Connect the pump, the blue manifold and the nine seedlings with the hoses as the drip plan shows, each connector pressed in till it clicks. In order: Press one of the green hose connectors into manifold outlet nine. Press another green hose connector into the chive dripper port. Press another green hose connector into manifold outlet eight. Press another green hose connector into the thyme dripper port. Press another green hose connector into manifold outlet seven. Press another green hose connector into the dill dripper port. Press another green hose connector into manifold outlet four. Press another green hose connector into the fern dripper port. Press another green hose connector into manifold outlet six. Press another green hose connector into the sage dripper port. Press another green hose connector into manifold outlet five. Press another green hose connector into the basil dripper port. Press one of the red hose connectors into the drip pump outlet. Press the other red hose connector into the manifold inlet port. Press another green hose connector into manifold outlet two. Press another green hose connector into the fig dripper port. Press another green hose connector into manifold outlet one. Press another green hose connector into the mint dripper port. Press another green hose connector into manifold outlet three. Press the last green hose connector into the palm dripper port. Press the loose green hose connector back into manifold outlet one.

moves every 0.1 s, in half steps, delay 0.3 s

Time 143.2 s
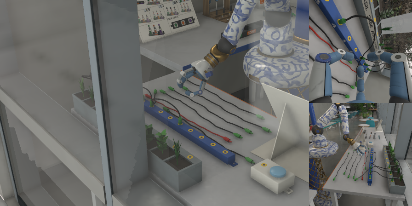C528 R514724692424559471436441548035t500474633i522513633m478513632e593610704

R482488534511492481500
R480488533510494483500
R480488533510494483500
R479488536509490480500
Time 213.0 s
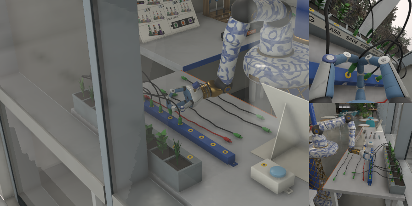C528 R499733677407513465464490593002t500486633i501502632m491505631e574645690

hold
hold
hold
R501504503
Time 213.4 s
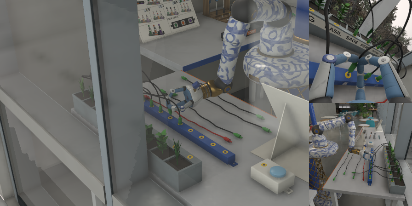C528 R499733677407514465463490593002t500486633i501502633m490506632e574645690

R502510505
R499514506
R494514504
R491512500
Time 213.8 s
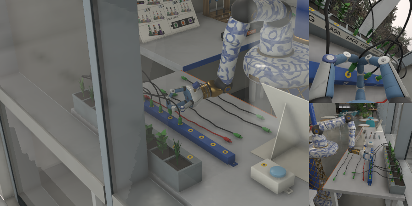C528 R499734677407514465463490593002t500486633i501502633m490506632e574645690

R491512500
R493510501
R495510502
R500508504498500499500t500507496i493494494m506496496
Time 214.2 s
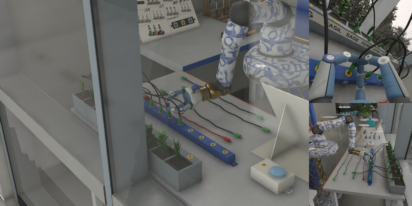C528 R498737678407514465463490593002t500486633i501502633m490506632e573648690

R506506505496500498500t500508495i491493492m508496495
R513506506495500497500t500509494i490493491m509495494
R516506508495500497500t500510494i489492490m510494493
R515506507t500511493i488491488m511494492
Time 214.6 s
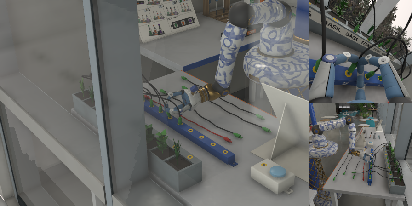C528 R497738678407513465463491593002t500486633i501502633m490506632e572650690

R509506504499500497500i487491487m512493491
Ri487491488e503504497
R502504501
R502504501500500500500
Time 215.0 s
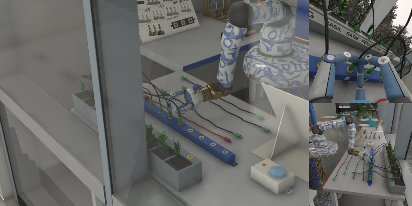C528 R500738679408513464463495593002t500487633i501502633m490505632e571650690

hold
R500504500504500502500
R501504498524496509500
R500504496547492517500
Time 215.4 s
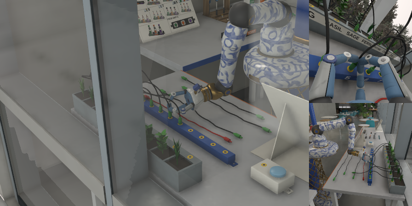C528 R500738679408513464463495593001t500487633i501502633m490505632e572650690

R501504494560492523500t500511493
R501506494558492522500e545522466
R500506496539496516500
hold
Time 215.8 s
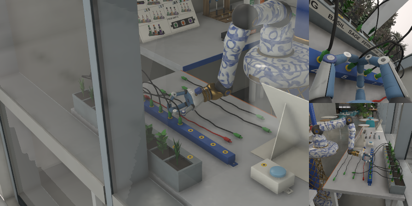C528 R500738679408513464462479590001t500487633i501502633m490505632e574651688

hold
hold
hold
hold
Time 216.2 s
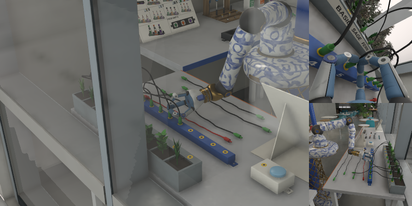C528 R500738677407512464463451579001t500487633i501503633m490505632e581654683

hold
hold
hold
R504504506t500513491i485489485m515492488
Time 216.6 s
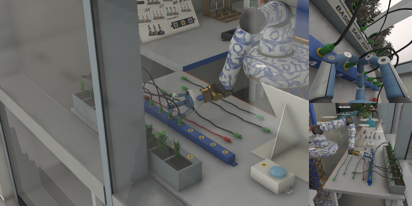C528 R500738677407512464463451579001t500487633i501503633m490505632e581654683

R506504507t500519485i478485474m522488479
R506508507t500521483i476484470m524486476
R503512503t500521482i476484469m524486475
R501516503i476484470
R499520502i476483470
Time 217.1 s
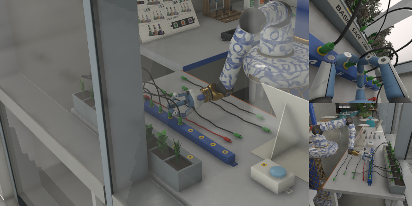C528 R501738678407513465463451579001t500488633i501503633m491505632e581653683

R500522500m523487474
R500524500
Rm523487475
Rt500521482m524486474
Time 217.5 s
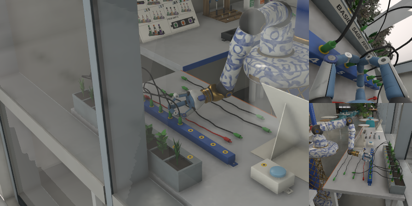C528 R501739678407512464463451579000t500489633i501503633m492504632e580655683

hold
hold
R501506503t500518484i478484473m521487476
R501498503t500512491i488490486m514492487
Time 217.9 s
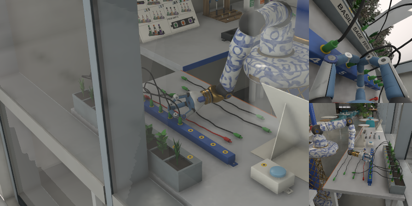C528 R501740678407512464463451579000t500489633i501503633m492505633e580656683

R501494503t500500498i506501497m499500497
R501492503t500490499i518507500m489506500
Rt500484499i525511499m485508500
Rt500484499i526510500
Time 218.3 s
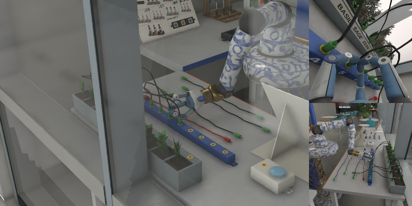C528 R501739678407513465463451579000t500489634i501504633m492505633e580655683

R500498500t500492500i520509499
Rt500499500i513505499
Ri506503500
Rt500502500i495498501
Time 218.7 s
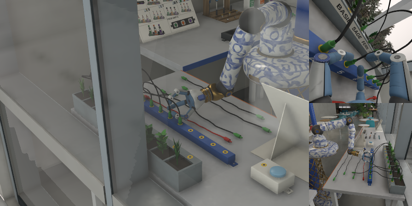C528 R501738679407513465463451579036t500472632i523513631m479512632e580654683

Ri491496502
hold
Ri494497501
Ri496498500
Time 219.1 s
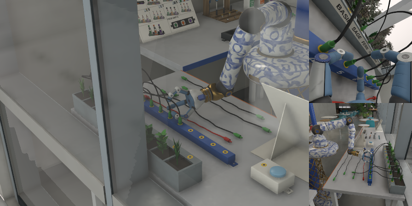C528 R501738679407513465463451579041t500474633i529516632m478513633e580653683

Ri496498500
hold
R505498503i497499499
R517494506
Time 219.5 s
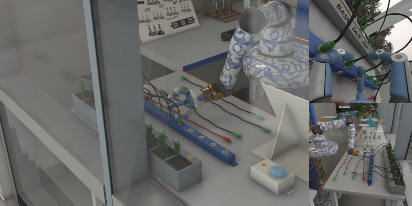C528 R501738679407513465463451579036t500474633i523513633m477513633e581653683

R532490512
R549488518i501501500
R563486525i502501500
R574486530
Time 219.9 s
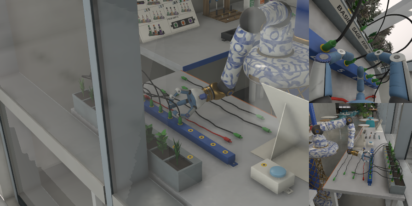C528 R503737679407513464463451579034t500474633i520512633m477513633e581653683

R555480534506502487500
R501466540514508460500
R463462560520514437500
R455476592522518424500
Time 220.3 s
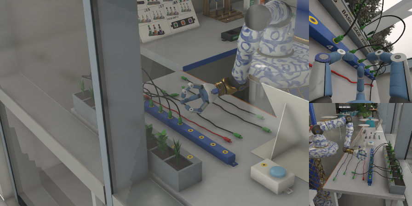C528 R517735685408514465462451578035t500474633i522513633m477513633e585650682

R465492614520518419500
R472504628515518415500
R477508626512516422500
R482508606507512437500
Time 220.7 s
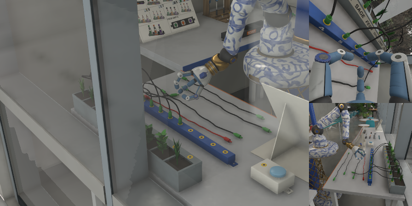C528 R511731699420556478450460577036t500474633i522513633m477513633e584621699

R485510581504510449500
R483510569500508456500
R483520574497510459500
R487540591495514463500
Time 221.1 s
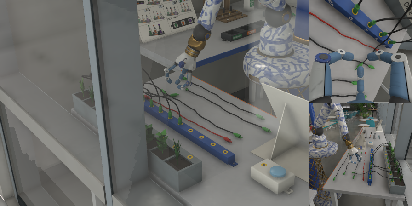C528 R508733721452587489443479580036t500474633i522513633m477513633e574606732

R494554585494514471500
R501552555496508485500
R506538525
hold
